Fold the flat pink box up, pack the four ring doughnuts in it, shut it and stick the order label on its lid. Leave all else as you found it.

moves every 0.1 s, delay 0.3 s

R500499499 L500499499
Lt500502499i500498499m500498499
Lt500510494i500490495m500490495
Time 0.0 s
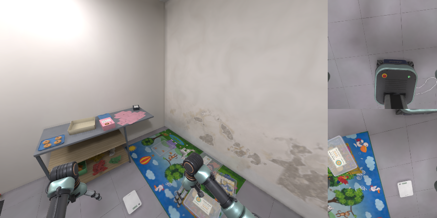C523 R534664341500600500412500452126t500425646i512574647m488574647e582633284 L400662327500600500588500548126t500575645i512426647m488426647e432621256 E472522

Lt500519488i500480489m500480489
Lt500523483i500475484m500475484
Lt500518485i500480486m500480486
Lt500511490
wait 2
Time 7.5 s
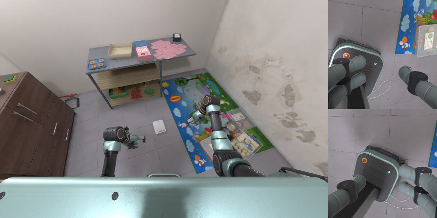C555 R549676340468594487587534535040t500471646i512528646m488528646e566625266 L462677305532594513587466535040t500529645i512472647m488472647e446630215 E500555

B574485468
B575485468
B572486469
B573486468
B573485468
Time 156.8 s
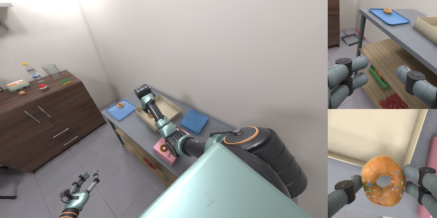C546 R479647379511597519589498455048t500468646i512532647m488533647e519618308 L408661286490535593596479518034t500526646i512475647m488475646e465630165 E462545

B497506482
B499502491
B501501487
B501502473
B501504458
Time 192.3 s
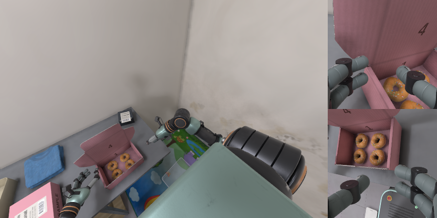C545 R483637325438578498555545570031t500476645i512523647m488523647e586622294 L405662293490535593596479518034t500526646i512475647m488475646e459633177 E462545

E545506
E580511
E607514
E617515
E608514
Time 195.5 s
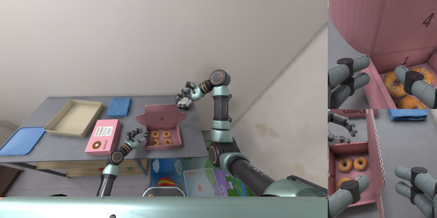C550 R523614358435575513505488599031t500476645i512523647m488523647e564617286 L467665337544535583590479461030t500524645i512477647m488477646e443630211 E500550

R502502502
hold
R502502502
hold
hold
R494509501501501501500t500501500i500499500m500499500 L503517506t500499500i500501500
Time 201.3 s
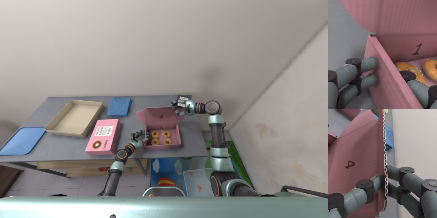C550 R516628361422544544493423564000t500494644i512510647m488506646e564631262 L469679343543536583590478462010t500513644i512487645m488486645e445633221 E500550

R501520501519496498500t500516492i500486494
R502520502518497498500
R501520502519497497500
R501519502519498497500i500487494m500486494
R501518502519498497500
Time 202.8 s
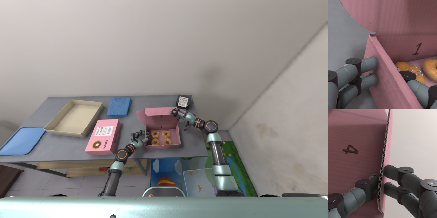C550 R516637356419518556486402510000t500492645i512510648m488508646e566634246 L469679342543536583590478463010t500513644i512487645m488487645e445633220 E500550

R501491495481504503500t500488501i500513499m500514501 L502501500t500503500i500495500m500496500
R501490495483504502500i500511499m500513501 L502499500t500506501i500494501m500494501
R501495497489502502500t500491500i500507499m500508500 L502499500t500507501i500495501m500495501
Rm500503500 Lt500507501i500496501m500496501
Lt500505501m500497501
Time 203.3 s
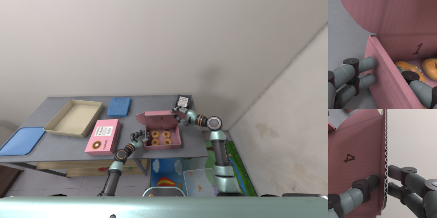C550 R517631352421532553492410543010t500487645i512515647m488513646e566634244 L469679341544536582590478462018t500518644i512483645m488484645e445632219 E500550

R502502501500500500500 Lt500504501
Lt500500501
R501502501 L501501501t500498500i500499500
hold
hold
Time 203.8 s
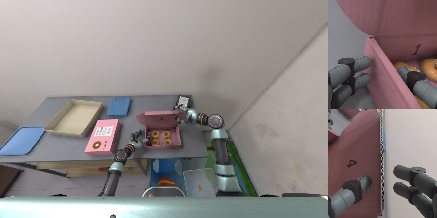C550 R517629350422536551494415552026t500478645i512521646m488521646e566633245 L469678341545535582589479460031t500526646i512478646m488478647e445632218 E500550

R501502500
R501503499 L502502501
hold
hold
R501502501
hold
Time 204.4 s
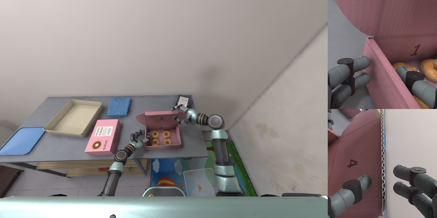C550 R517630350422536551494415552026t500478645i512521646m488521646e566634245 L469678341545535583589480460030t500525646i512477646m488478647e445632218 E500550

R505499498t500498500i500502500m500502500 L499494499t500501500i500498500m500497500
R514494493 L496478493
R521490489 L494464487m500498500
R524488486 L493458485t500501500
R528492491494499500500 L490466488500506504500t500497500i500501500m500502500
R538504501482497499500 L481482492500518513500t500493498i500505499m500505499
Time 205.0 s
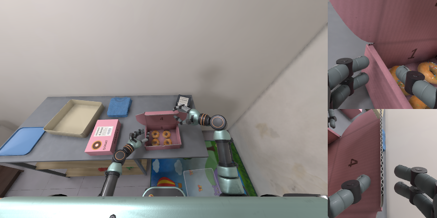C550 R520627347422536551494415552029t500477645i512523646m488522646e569633243 L468672339545535583589480460033t500525646i512476646m488475647e445632216 E500550

R545514513472499500500 L472493502500529519500t500497500i500502500m500502500
R546518523468504501500 L465490513500534520500t500501500
R539519527468509503500 L463480523499533517500
R530519526468511505500 L467468530498530512500
R520520522467511506500 L478459534499527508500
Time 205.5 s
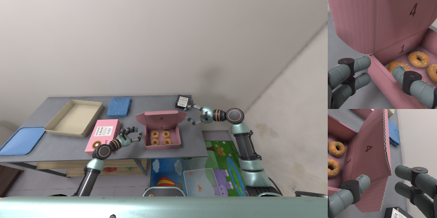C550 R537628348422549538493432573030t500476645i512523646m488523646e591628250 L458660335559545567577496436026t500521645i512478646m488478646e423629215 E500550

R509518518467509507500 L494455536501527507500
R502514512473507507500 L504462529502523506500
R500509506485503504500 L506478517502514503500
R501504501
R501500498500500499500
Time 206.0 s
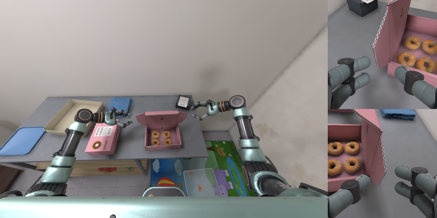C550 R549636358421558520513484598030t500476645i512523646m488523646e594621267 L447641349575557532534507406029t500524645i512478646m488478647e404622249 E500550

hold
hold
R501503501
hold
R502503501
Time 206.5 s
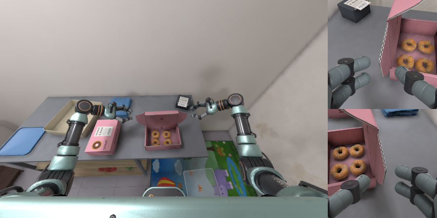C550 R548637358421559516514492599030t500476645i512523646m488523646e591620272 L448638351577558527527509404029t500524645i512478646m488478647e406620259 E500550

hold
hold
hold
R491509503t500502500i500497500m500498500 L511508503t500498500i500502500m500502500
R482515505501500501500t500506498i500496499m500496499 L520515506t500495499i500504499m500504499
R476519506t500503500i500498500m500498500 L525519507500500501500t500497500i500503500m500503500
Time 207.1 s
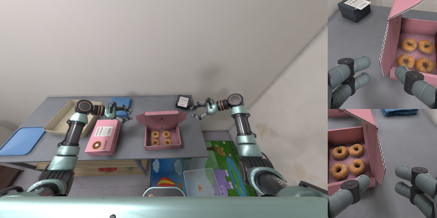C550 R548638358421559516515492599030t500476645i512523646m488523646e591620271 L448638351577558527528508404029t500524645i512478646m488478647e406621258 E500550

R479518505501500500500t500504499i500497499m500497499 L523518507501500501500t500492498i500506499m500506499
R487511503t500514495i500489497m500489497 L515511504t500482492i500514495m500515495
R496505500t500502500i500499500m500499500 Lt500497499i500502499m500503499
Rt500511496i500491498m500491498 L502501500t500491497i500508498m500508498
Rt500496503i500502502m500502502 Lt500506505i500498503m500498503
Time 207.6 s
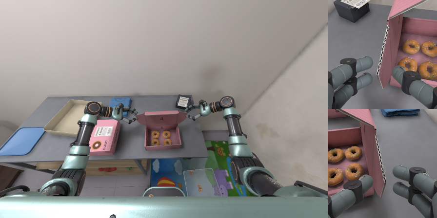C550 R540644360420558517514491599023t500480645i512520646m488520646e584622272 L456644354576559527527509404022t500520645i512481646m488481646e416624260 E500550

Rt500499503i500499502m500499502 Lt500503504
R501502501t500498503i500499502m500500502 Lt500502503i500500502m500500502
Rt500502502i500497501m500497501 Lt500498501i500503501m500503501
Rt500504500i500495500m500495500 Lt500495500m500505500
R501501500t500505500i500495500m500495500 Lt500496500i500504500m500505500
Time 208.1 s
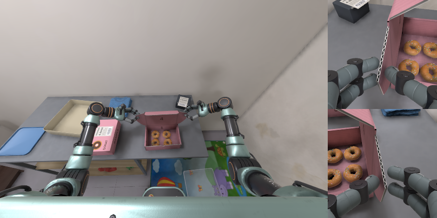C550 R538645360420558517515490598012t500487644i512515646m488515646e583623272 L457645354576558528527510404008t500513644i512488646m488488646e417625260 E500550

Rt500505500i500495500m500495500 Lt500495500i500505500m500505500
Rt500505500i500495500m500495500 Lt500500501i500505500m500501500
Rt500500499i500494500m500495500 Lt500499500i500501500m500501500
Rt500508496i500494497m500494497 Lt500488494i500508496m500510495
Rt500519489i500485492m500485492 Lt500476486i500517491m500519490
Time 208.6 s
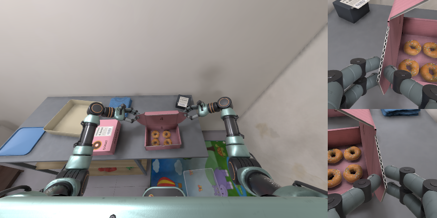C550 R538645360420558517514490598002t500491646i512510647m488510647e582623272 L457645354576558528527510404001t500510646i512491647m488492647e417625260 E500550

Rt500530481i500479487m500479488 Lt500469479i500523486m500525485
Rt500530480i500478487m500478487 Lt500471481m500524487
Rt500529481i500477487 Li500523487
Lm500524487
hold
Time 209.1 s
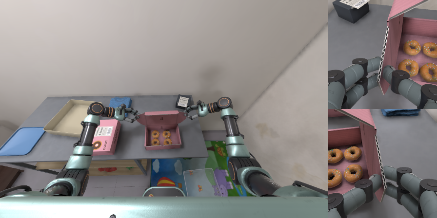C550 R538645360420558517514491598000t500493645i512507646m488507646e582623272 L458645354576558528527509404000t500507645i512493646m488493646e417625260 E500550

hold
R501501492499507500500 L502501492499493500500
R499501483498513501500 L505501483498486499500
R498501479496516502500 L507501479496483498500
R496501481494516503500 L508501482494484497500
R495501486493516504500 L509501487493485496500
R493502490492516505500 L511501491493484494500
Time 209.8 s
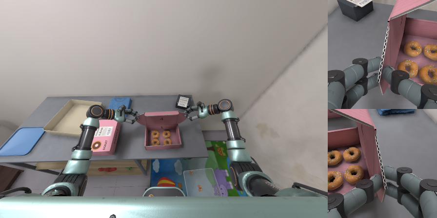C550 R538645357422558523523492597000t500493644i512507646m488507646e583625265 L458645351574559534536508407000t500507644i512494646m488493646e416626253 E500550

R491502491492515506500 L513501492493485493500
R490502490492514506500 L513502492494485493500
R490503491493515507500 L514502492494485492500
R490503493494514507500 L514502493494486492500
R493503496496509505500 L511502496496491494500
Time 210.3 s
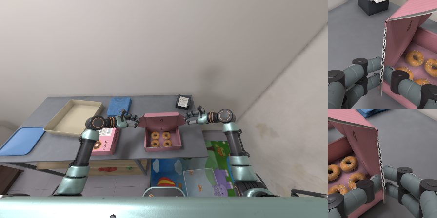C550 R536645351428558538549505587000t500494644i512507646m488507645e584630252 L460645345566558547561495421000t500507644i512493646m488494646e417629241 E500550

hold
L504502502500500499500
hold
hold
R494503498498506505500t500527483i500479489m500481491 L509503499498494496500t500473482i500520489m500520490
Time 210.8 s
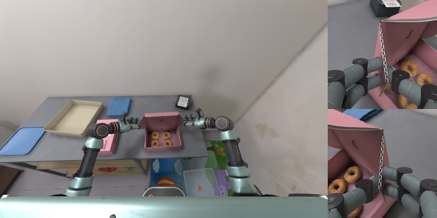C550 R533645348432556547564515575000t500493645i512506646m488507645e580632244 L464645342561556556574484435000t500508645i512494645m488494645e423631234 E500550

R489504495496513508500t500523486i500482491m500484493 L514503496497488492500t500476485i500517491m500517492
R486504493496516510500t500521488i500485492m500486494 L517503495497484490500t500479488i500515493m500515494
R486504495497516510500t500519490i500486494m500488496 L518503496498484489500t500480489i500513495m500513495
R486504497497516511500t500519490i500488494m500489496 L519503499499484489500t500481489i500511495m500512495
R486504498499516512500t500519490i500488495m500490497 L519504499501485489500t500481490i500510496m500511496
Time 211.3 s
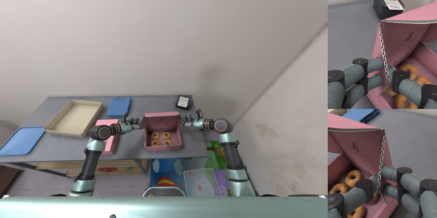C550 R532645346433554552570520569000t500492645i512506646m488507645e577633239 L466645341559555560579480442000t500509645i512494645m488494645e427632230 E500550

R487508493502513511500t500519490i500489495m500491497 L518508494504487489500
R489513486506508511500t500518490i500488495m500488496 L516513487507491490500t500481490i500510496m500512496
R493521478510503509500 L513520480511497492500t500482490i500511495m500514495
R497526475513499508500t500518490 L510526476514502494500i500512495
R500531476514497505500 L506530476514504497500
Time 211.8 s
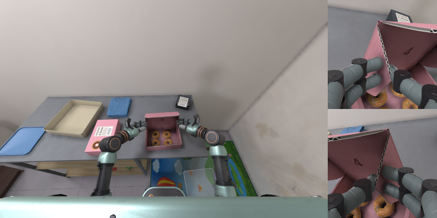C550 R526645344443544569582533546002t500489647i512508646m488509645e561633225 L472645339547545576588467465002t500511647i512493646m488492646e448632217 E500550

R502532480513496501500i500486495 L503532480513504500500t500482491
R503534483512496498500t500518491m500485494 L502534483512503503500
R502533486511500495500 L501534486511499506500
R502531490511505493500t500516492 L501531490509495508500i500513496
R501522494507504495500 L501523494505496506500
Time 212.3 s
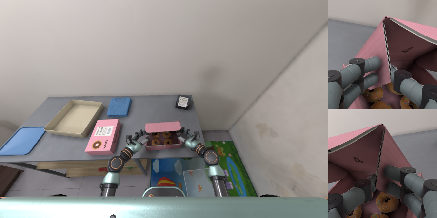C550 R526655333443523579581528551004t500490646i512510646m488511647e561629210 L474655329547524585587472460005t500511646i512490646m488488648e450626202 E500550

R500513498
hold
R499503501499499500500 L502504501499501500500
hold
hold
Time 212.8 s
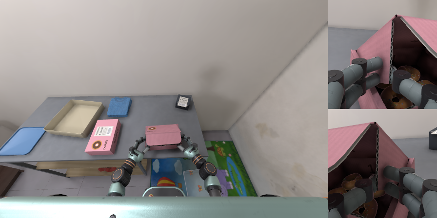C550 R527666328448515584586513550000t500492645i512509646m488509647e559628206 L473666323539516591592487462000t500509645i512493646m488491647e453625199 E500550

Rt500512494i500489496m500490496
Rt500505498i500495499m500496499
Rt500499500i500501500m500501500
Rt500498500i500502500m500502500
Rt500497500i500503500m500503500
Rt500497499i500504500m500504499
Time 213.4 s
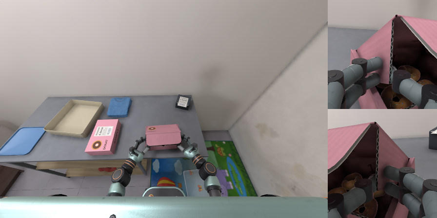C550 R527666328448516584586514550002t500491646i512509646m488510647e559628206 L473666323539516591592487462000t500509646i512493646m488491647e453625199 E500550

Rt500492500i500509501m500508500
Ri500510501m500508500
Ri500510501m500507500
Ri500503500m500504500
R502502501i500498500
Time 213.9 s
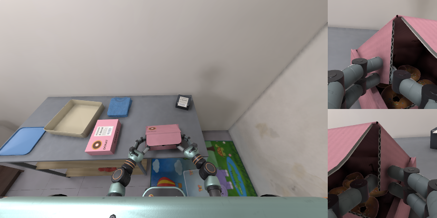C550 R527666327448516584585514551015t500485646i512516646m488516647e559628206 L473666323540516590592487462000t500509646i512493646m488491647e453625199 E500550

R507500492i500496500
R515497480m500499500
R526496473m500497500 Lt500485493i500510496m500514494
R534495475
R537488487
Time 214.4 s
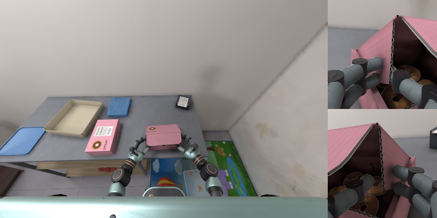C550 R528666325448516584585514551022t500481646i512519647m488521647e560627205 L473666323540516590592487462000t500509646i512493646m488491647e453625199 E500550

R534479501t500497500i500502500m500501500
R515466514506491499500t500489500i500510500m500510500
R491459522512481498500t500481500i500518500m500518500
R474454527515472496500t500475500i500525500m500525500
R465457525514467493500t500479500i500522500m500522500
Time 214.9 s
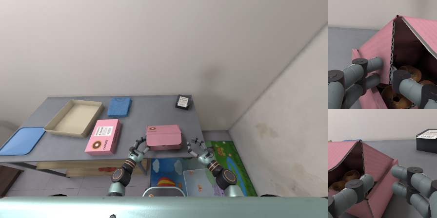C550 R544658318447516583585513552023t500480646i512519647m488519647e580621196 L473666323540516590592487462000t500509646i512493646m488491647e453625199 E500550

R457470521509464490500t500486499
R449485518503462487500t500494499
R452502514495464483500
R458512510489466478500
R479517505485472473500
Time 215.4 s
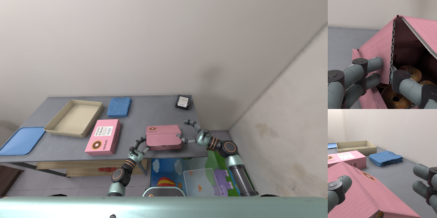C550 R526637328412510546546491589078t500452646i512546647m488547647e586629220 L473666323540516590592487462000t500509646i512493646m488491647e453625199 E500550

R498516503484477470500
R508512501488485477500
hold
hold
hold
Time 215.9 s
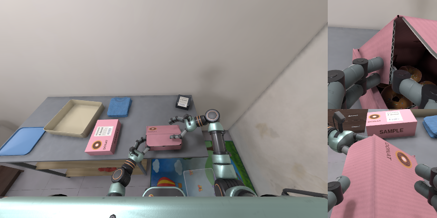C550 R513643330415552493495505600080t500451645i512548647m488548647e567632255 L473666323540516590591486462000t500509646i512494646m488491647e453625199 E500550

hold
hold
R501501501
hold
R501501501
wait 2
R492509498499500500500
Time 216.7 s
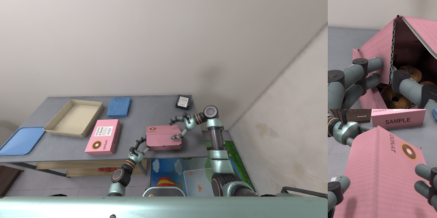C550 R514644330417555489492507599080t500451645i512548647m488548647e565631259 L473666323540516590591487462000t500509646i512494646m488491647e453625199 E500550

R484516494498501499500t500502500
R484518493501501499500t500506500i500497500m500497500
R490516495504501500500t500504500
R496515496508500501500t500503500i500496500m500496500
R500513497509500501500t500503500i500496500m500496500
R502509498507500500500t500514499i500489499m500489499
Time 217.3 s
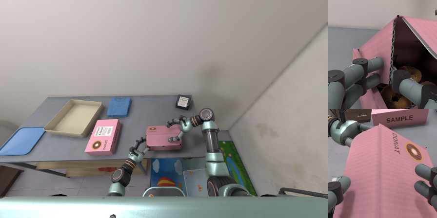C550 R509648327418556490493508599078t500453645i512548647m488548647e559631256 L473666323540516590591487462000t500509646i512494646m488491647e453625199 E500550

Rt500523497i500482498m500482498
Rt500497500i500501500m500501500
R501502502t500490500
Rt500484501m500505500
Rt500489500m500504500
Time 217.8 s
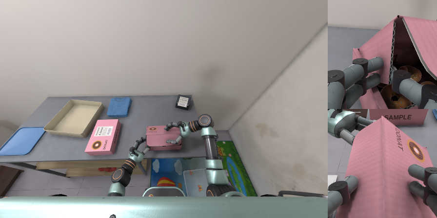C550 R508653326417556496493497600056t500465645i512536646m488540646e558633250 L473667323540516590591486462000t500509646i512494646m488491647e453625199 E500550

Rt500493500m500501500
Rt500496500
Rt500499500
hold
Rt500502501 Lt500488495i500508497m500510496
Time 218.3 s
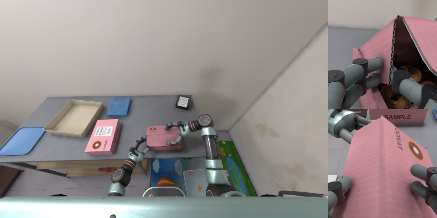C550 R508653326417556496493497600074t500452645i512542647m488544647e558633250 L473667323540516590591486462000t500509646i512494646m488491647e453625199 E500550

Rt500503501 Lt500496499i500503499m500503499
Rt500504501 Lt500501500i500499500m500499500
Rt500504500 Lt500502500i500498500m500498500
Rt500504500 Lt500503499i500496500m500497499
Rt500505499 Lt500504499i500495500m500496499
Lt500508499i500490500m500492499
Rt500502500i500499500m500498500 Lt500506500i500492501
Rt500506500i500494500m500494500 Lm500496500
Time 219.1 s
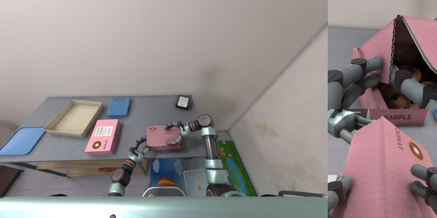C550 R508653326417556496493497600073t500453646i512542647m488543647e558633250 L473667323540516590591486462005t500512646i512492646m488489647e453625199 E500550

Rt500509499i500492499m500491499
Rt500506500i500495500m500494500 L500501499
Rt500505500i500496500m500493500 L495498488
Ri500497500m500493500 L489495476
Ri500498500m500494500 L479495470
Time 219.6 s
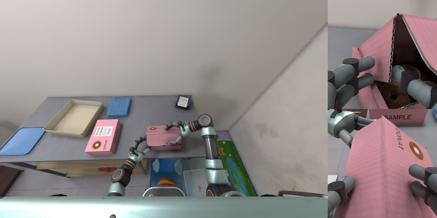C550 R508653326417556496493497600065t500458645i512538647m488542647e558633250 L473667323540516590591486462020t500519645i512483647m488482646e453625199 E500550

Rt500501500m500495500 L471494472
Ri500501500m500496500 L468485485
L470478502500501499500t500496500i500504500m500504500
Rt500499500 L485487531500509496500t500495500i500505500m500505500
Ri500501500 L499502557498516494500t500495500i500505500
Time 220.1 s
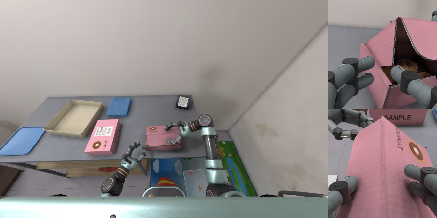C550 R508653326417556496493496600059t500461646i512534647m488540647e558633250 L465664312540517590591486462020t500519645i512483647m488482646e443619189 E500550

Ri500501500m500497500 L505512570494516493500t500495500i500505500m500505500
L504515572489513494500t500495500i500505500m500505500
L505516570484510494500t500495500i500505500m500505500
L507516569480507494500t500495500i500505500m500505500
Ri500501500 L515516567475504494500t500495500i500505500m500505500
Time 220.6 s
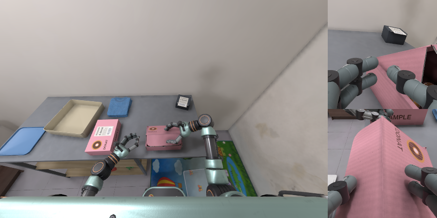C550 R508653326417556496493497600061t500459646i512535646m488539647e558633250 L458661328557515581582478447009t500514645i512488647m488487647e424626207 E500550

L525516565470502495500t500496500i500504500m500505500
L539515554465502495500t500496499i500503499m500503499
L550514543460503496500t500491496i500507497m500507497
L557512523456504499500t500487493i500510495m500510495
L558511504455505503500t500488494i500510496m500509496
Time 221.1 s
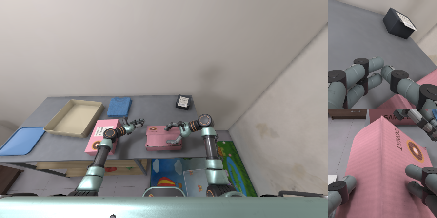C550 R508653326418556496493497600062t500459646i512536646m488539647e559633250 L464669362569535564571449451000t500506646i512494647m488494647e431632248 E500550

L553509483455505508500t500496499i500504499m500503499
L543506473458506510500t500499500i500501500m500501500
L525504478473504508500t500499500m500501500
L509502491489502504500t500499500m500501500
hold
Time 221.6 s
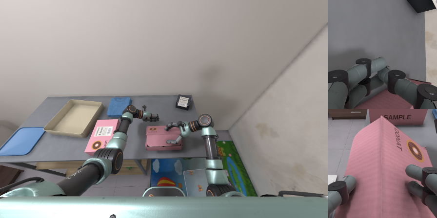C550 R508653326417556496493497600062t500459646i512536646m488539647e558633249 L491675370572567518569428495000t500503644i512497646m488496646e449619282 E500550

L500501501500500500500
Lt500499499
Li500501500
hold
Li500502499
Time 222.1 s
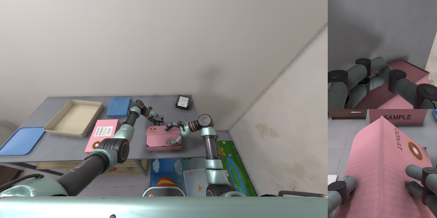C550 R508653326417556496493497600062t500459646i512536646m488539647e558633250 L497676363567574498574433509000t500504646i512496647m488495647e453613288 E500550

Li500502499
hold
Lt500498499
hold
hold
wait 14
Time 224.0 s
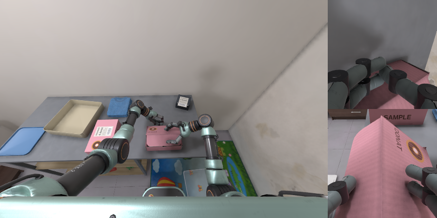C550 R508653326417556496493497600062t500459646i512536646m488539647e558633250 L497676363567574499574433509000t500505645i512496647m488496647e453613288 E500550

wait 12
L506503498
R501503500501500500500m500499500 L512505495
R501506500507501501500t500501500 L515507494
R501509499515501501500i500499500 L514506494
R501510499519501501500 L509504496
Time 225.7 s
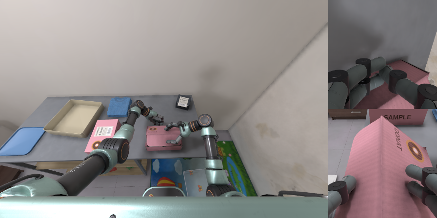C550 R508653326417556496493497600062t500459646i512536646m488539647e558633250 L498676363567574499574433509000t500505645i512496647m488496647e454614288 E500550

R501510500521501501500m500497500
R501510501520501501500t500506499i500496499m500495499
R501511502520500501500
R501512502520500501500t500507500i500496500m500496500
R501513501521500501500t500506500i500496500m500497500
